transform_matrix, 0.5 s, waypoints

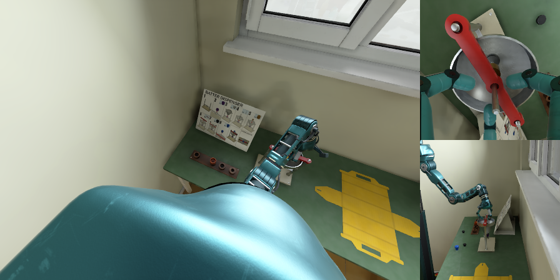R 576 -165 235, 0 0 -100, -58 82 0, 47, tips 0 -31 136, 28 16 138, -27 16 136. Base. Camera 90 34 875, 46 26 -85, 50 -87 0
matrix: -0.815 -0.579 0.000 0.576 -0.579 0.815 0.004 -0.165 -0.002 0.003 -1.000 0.235; gripper: 0.047; thumb: 0.000 -0.031 0.136; index: 0.028 0.016 0.138; middle: -0.027 0.016 0.136
base: 0.000 0.000 0.000

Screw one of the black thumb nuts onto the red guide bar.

matrix: -0.803 -0.596 -0.003 0.533 -0.596 0.803 0.000 -0.158 0.003 0.002 -1.000 0.278; index: 0.028 0.016 0.137
